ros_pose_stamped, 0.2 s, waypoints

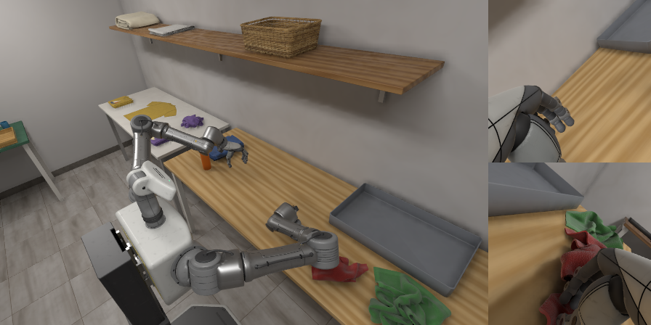R 607 -235 21, 2 -9 -100, 22 -97 9, 13, tips 16 37 134, 24 65 135, 6 67 134, -11 71 131. L 607 274 278, 0 0 -100, -97 25 0, 69, tips 12 -8 134, 25 -93 135, 7 -93 135, -12 -94 131. Base. Camera -68 -705 1131, 48 65 -58, 76 -64 -9
right_pose: {position: {x: 0.6072, y: -0.2350, z: 0.0210}, orientation: {x: 0.993, y: 0.112, z: 0.004, w: 0.046}}
right_gripper: {position: 0.0131}
right_thumb: {thumb_x: 0.0163, thumb_y: 0.0370, thumb_z: 0.1339}
right_index: {index_x: 0.0243, index_y: 0.0652, index_z: 0.1345}
right_middle: {middle_x: 0.0062, middle_y: 0.0674, middle_z: 0.1344}
right_ring: {ring_x: -0.0115, ring_y: 0.0712, ring_z: 0.1312}
left_pose: {position: {x: 0.6069, y: 0.2742, z: 0.2781}, orientation: {x: 0.611, y: -0.792, z: 0.002, w: 0.001}}
left_gripper: {position: 0.0689}
left_thumb: {thumb_x: 0.0116, thumb_y: -0.0082, thumb_z: 0.1341}
left_index: {index_x: 0.0248, index_y: -0.0933, index_z: 0.1352}
left_middle: {middle_x: 0.0066, middle_y: -0.0934, middle_z: 0.1352}
left_ring: {ring_x: -0.0117, ring_y: -0.0938, ring_z: 0.1311}
base: {forward: 0.0000, left: 0.0000, turn_left: 0.000}

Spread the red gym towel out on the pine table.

right_pose: {position: {x: 0.6060, y: -0.2329, z: 0.0375}, orientation: {x: 0.993, y: 0.111, z: 0.003, w: 0.036}}
right_gripper: {position: 0.0224}
right_thumb: {thumb_x: 0.0149, thumb_y: 0.0307, thumb_z: 0.1341}
right_index: {index_x: 0.0243, index_y: 0.0703, index_z: 0.1356}
right_middle: {middle_x: 0.0062, middle_y: 0.0705, middle_z: 0.1355}
right_ring: {ring_x: -0.0115, ring_y: 0.0717, ring_z: 0.1312}
left_pose: {position: {x: 0.6075, y: 0.2734, z: 0.2779}, orientation: {x: 0.611, y: -0.792, z: 0.001, w: 0.001}}
left_gripper: {position: 0.0694}
left_thumb: {thumb_x: 0.0117, thumb_y: -0.0079, thumb_z: 0.1341}
left_index: {index_x: 0.0248, index_y: -0.0935, index_z: 0.1352}
left_middle: {middle_x: 0.0066, middle_y: -0.0936, middle_z: 0.1352}
left_ring: {ring_x: -0.0117, ring_y: -0.0932, ring_z: 0.1312}
base: {forward: -0.0002, left: -0.0004, turn_left: 0.000}
